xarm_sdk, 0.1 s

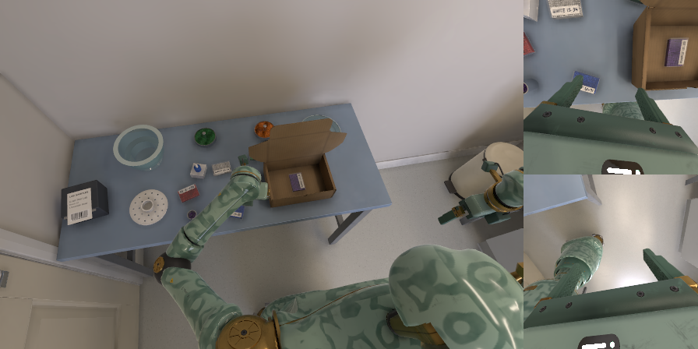R 281 -383 223, 0 0 -100, 0 -100 0, 110. L 494 179 113, 25 -8 -97, -26 -97 1, 95. Base. Camera 148 210 945, 44 -9 -89, -18 -98 1
right.set_servo_cartesian([281.0, -383.0, 222.7, -179.9, 0.0, 0.0])
right.set_gripper_position(850)
left.set_servo_cartesian([493.7, 178.6, 112.6, 179.3, -15.0, -14.8])
left.set_gripper_position(732)
base.move(0.0, 0.0, 0.0)

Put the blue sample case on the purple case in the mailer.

right.set_servo_cartesian([281.0, -383.2, 222.8, -180.0, 0.0, 0.0])
left.set_servo_cartesian([479.3, 227.8, 96.1, 180.1, -16.3, -18.5])
left.set_gripper_position(771)
base.move(0.0, 0.1, 0.0)
